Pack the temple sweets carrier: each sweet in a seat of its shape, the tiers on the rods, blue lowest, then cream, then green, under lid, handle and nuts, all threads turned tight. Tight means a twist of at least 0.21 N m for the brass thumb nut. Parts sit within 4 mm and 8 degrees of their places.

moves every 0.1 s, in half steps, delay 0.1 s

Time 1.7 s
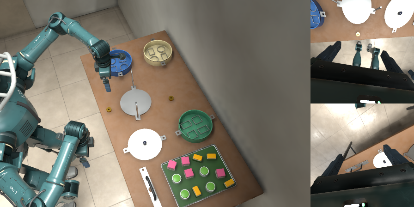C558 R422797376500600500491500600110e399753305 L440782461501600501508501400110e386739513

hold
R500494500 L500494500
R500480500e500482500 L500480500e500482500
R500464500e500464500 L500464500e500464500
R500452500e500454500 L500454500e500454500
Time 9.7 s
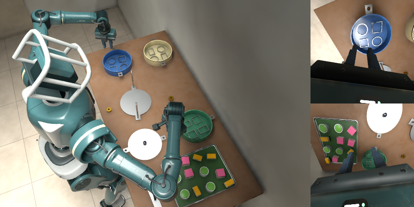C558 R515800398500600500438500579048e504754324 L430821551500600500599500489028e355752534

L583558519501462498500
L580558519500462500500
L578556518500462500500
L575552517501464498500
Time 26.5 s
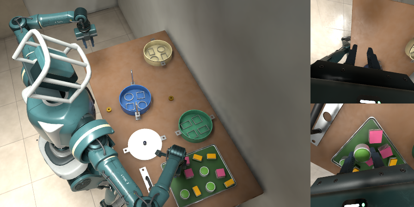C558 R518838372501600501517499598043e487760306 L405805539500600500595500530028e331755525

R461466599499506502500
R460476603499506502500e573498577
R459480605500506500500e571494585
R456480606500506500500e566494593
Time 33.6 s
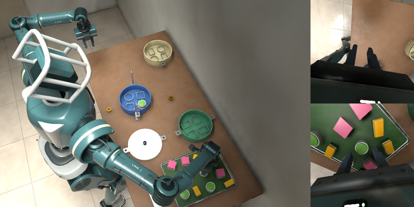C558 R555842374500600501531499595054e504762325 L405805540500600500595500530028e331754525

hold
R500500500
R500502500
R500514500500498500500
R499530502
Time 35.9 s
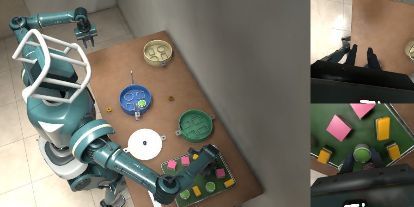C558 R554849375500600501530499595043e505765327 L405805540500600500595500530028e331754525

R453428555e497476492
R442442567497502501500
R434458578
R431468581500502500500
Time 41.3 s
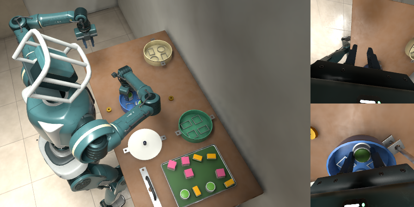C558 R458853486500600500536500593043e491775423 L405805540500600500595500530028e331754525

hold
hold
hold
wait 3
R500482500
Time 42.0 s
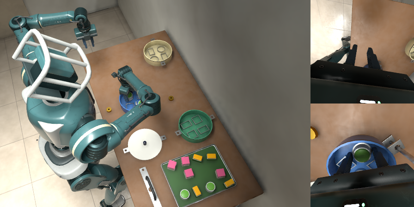C558 R458853486500600500536500593054e491775423 L405805540500600500595500530028e331754525

R500458500
R500430500
R500412500
R500402500
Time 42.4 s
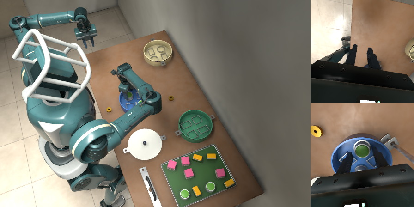C558 R457845486500600500536500593054e493770423 L405805540500600500595500530028e331754525

R501402498
R504402493
R508404484
R519414463
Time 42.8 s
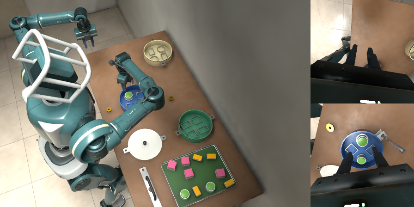C558 R458824486501600500536499593054e495759421 L405805540500600500595500530028e331754525

R531430442
R543458423
R548486412
R552508405
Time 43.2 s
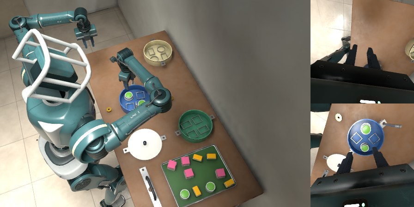C558 R464809475501600501536499593054e503751411 L405805540500600500595500530028e331754525

R553520403e545502402
R553528403500498500500
R552528405
R552526405
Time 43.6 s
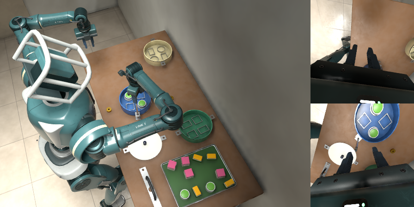C558 R475812455501600501535499594054e513752390 L405805540500600500595500530028e331755525

R553526403
R550526404
R550526404
R552524405e487508387
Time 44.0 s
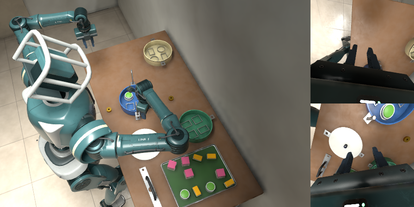C558 R486818435501600501535499594054e517755367 L405805540500600500595500530028e331755525

R552524405e478506387
R552526405e469510387
R550526404497498501500e461514389
R552524405e453510396
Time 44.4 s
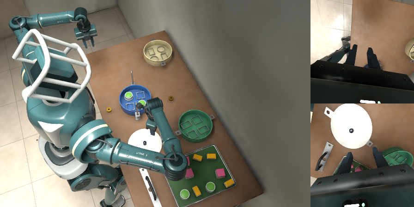C558 R497823415501600501535499594054e513757342 L405805540500600500595500530028e331754525

R551526407e449506403
R547532410
R545538418500500500500
R541548427
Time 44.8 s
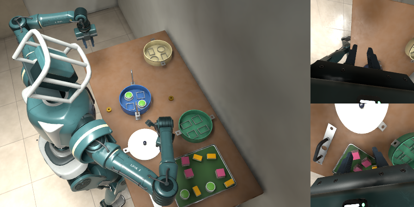C558 R507829396500600501534499594054e502759322 L405805540500600500595500530028e331754525

R533556441
R519554463
R511542483
R503524495
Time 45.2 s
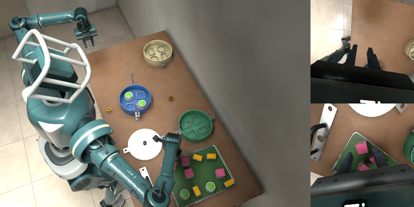C558 R514840383500600501534499594054e496761314 L405805539500600500595500530028e331754525

hold
R500500500
hold
R500502500500500500494
R500514500
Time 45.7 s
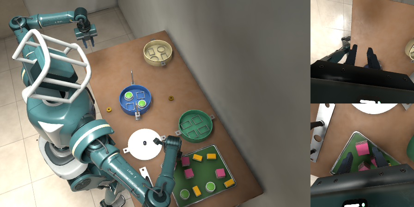C558 R515843383500600501534499594054e496761314 L405805540500600500595500530028e331754525

R500528500
R499540502
R500544500
R500540500
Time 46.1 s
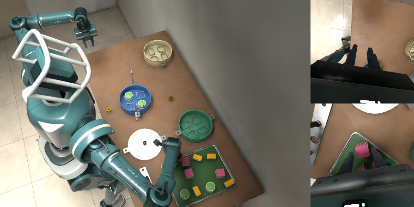C558 R515848383500600500534500594048e497762316 L405805540500600500595500530028e331754525

R500532500
R500518500
hold
hold
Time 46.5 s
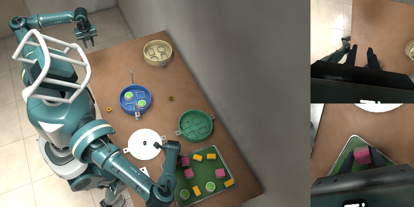C558 R514855383500600501534500594048e499764318 L405805540500600500595500530028e331754525

R500500500
R500500500501500498479
hold
R500500500
hold
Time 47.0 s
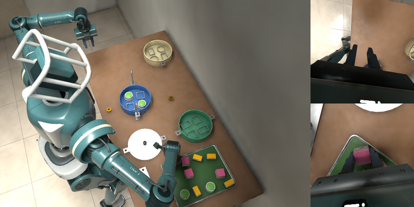C558 R515855383501600501534499594036e499764318 L405805540500600500595500530028e331754525

hold
hold
R498480504
R496458507500502500500
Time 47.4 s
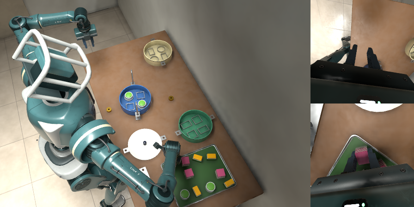C558 R515854383501600501534499594029e499764318 L405805540500600500595500530028e331754525

R488434523500508500500
R475422539499514502500
R465422558500520500500e523488525
R457432570500524500500e536484544
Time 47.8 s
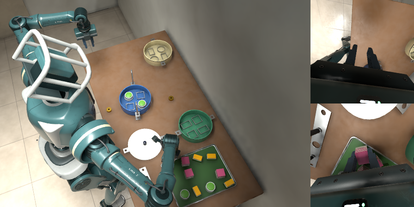C558 R512842387500600501539499592029e498762317 L405805539500600500595500530028e331754525

R451444580500528500500e545488564
R446452587499530502500
R445456588499530502500
R444458590500532500500
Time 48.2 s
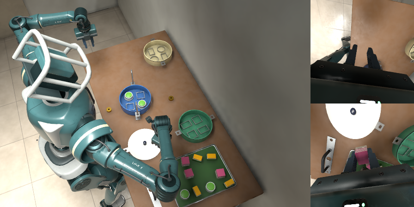C558 R502830403501600500556499583029e507759330 L405805540500600500595500530028e331754525

R446458591500532500500
R446458591502532501500e530480611
R446458591502532501500e521474615
R444458590500532500500
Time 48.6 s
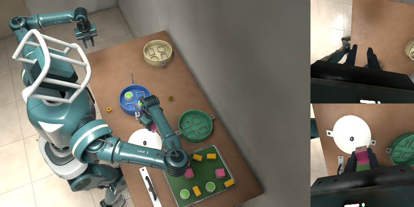C558 R490821422501600500573500568029e515757352 L405805540500600500595500530028e331755525

R444458590500532500500
R444458590502532501500
R446458591502532501500
R444460590500532500500
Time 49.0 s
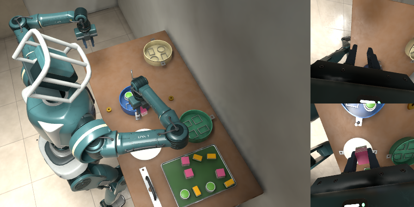C558 R478812441500600500587500550029e516752376 L405805540500600500595500530028e331754525

R444466590500532500500e468474605
R445480588503530499500e463482596
R451510581503528499500e463498584
R460538567502524501500
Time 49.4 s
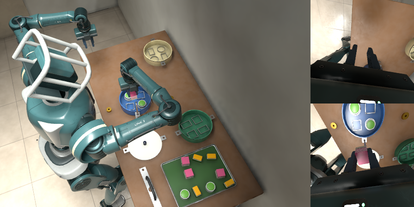C558 R466805460501600500596499529029e510747399 L405805540500600500595500530028e331754525

R473564547500516500500
R486578527500508500500
R494582511
R499582502
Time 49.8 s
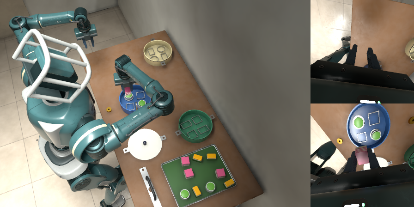C558 R460817470501600500599499516029e504753411 L405805540500600500595500530028e331754525

R500580500
R500580500
R500578500
R500576500
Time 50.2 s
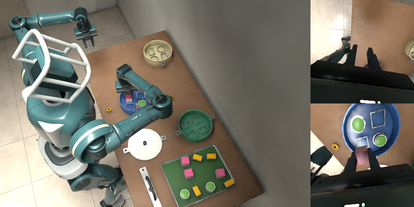C558 R460833471501600500599499516029e503762412 L405805540500600500595500530028e331754525

R500564500
R501548498
R500526500
hold
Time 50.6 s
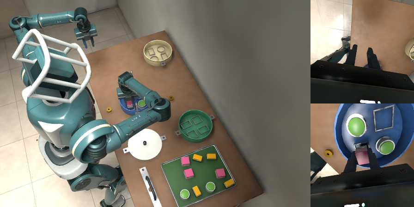C558 R460847471500600500599500516029e502770413 L405805540500600500595500530028e331754525

hold
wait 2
R500500500
R500504500502502501500
R500510500
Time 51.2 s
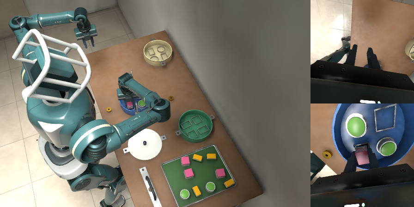C558 R460848471500600500599500516029e501771413 L405805540500600500595500530028e331754525

R501512498
R500512500
R500512500
R500512500
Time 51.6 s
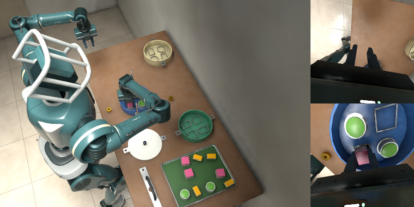C558 R460851471500600501599500515029e501772412 L405805540500600500595500530028e331754525

R500508500
hold
R500500500
hold
R500500500500500500519
hold
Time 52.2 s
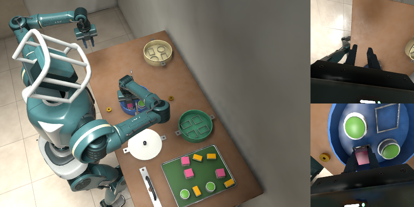C558 R460852471500600501599500515029e501773413 L405805540500600500595500530028e331754525

hold
hold
hold
hold
R500480500
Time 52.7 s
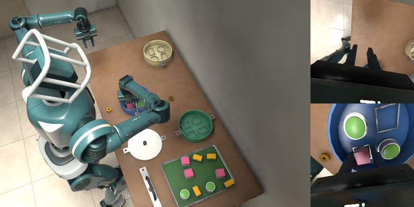C558 R460852471500600501599500515048e501773413 L405805540500600500595500530028e331754525

R500456500
R500430500
R500412500
R501402498
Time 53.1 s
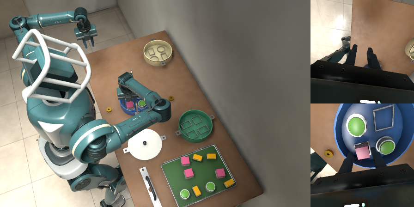C558 R460844471500600501599500515048e502768412 L405805540500600500595500530028e331754525

R502400496
R505402491e508440489 Le498500499
R513404484
R527416465498498499500
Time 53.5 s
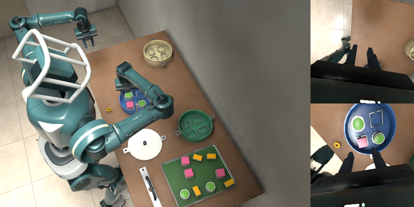C558 R460823470500600501599500515048e505757410 L405805540500600500595500530028e331754525

R542436445
R554468427500498500500
R561498417500498500500
R565520414497496501500
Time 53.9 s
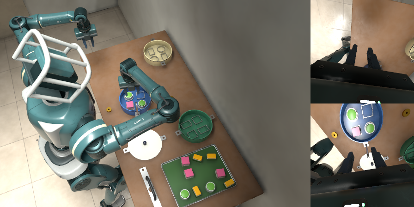C558 R468810460501600501599499516048e511749397 L405805540500600500595500530028e331754525

R565530414
R565534414500498500500
R563534414500496500500
R563534414e501512390
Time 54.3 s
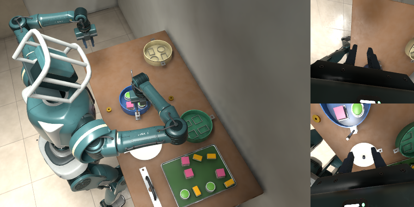C558 R482815442500600501598499518048e516753375 L405805540500600500595500530028e331754525

R565532414498498499500
R565532414498498499500
R563534414500496500500
R563534414
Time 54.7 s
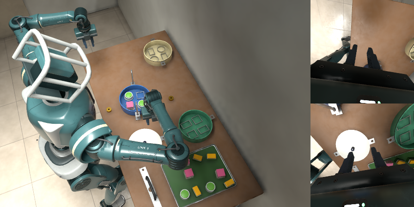C558 R495822424500600501598500521048e515756352 L405805540500600500595500530028e331754525

R565532414498498499500
R564532416498498499500
R564532416
R565532414500496500500
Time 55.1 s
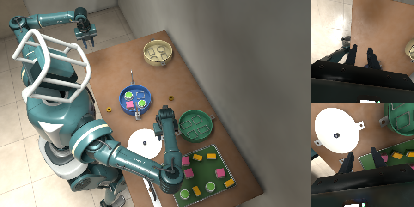C558 R509829406500600501597500523048e508759332 L405805540500600500595500530028e331754525

R565532414
R565532414
R563532414498498499500
R561532417498496499500
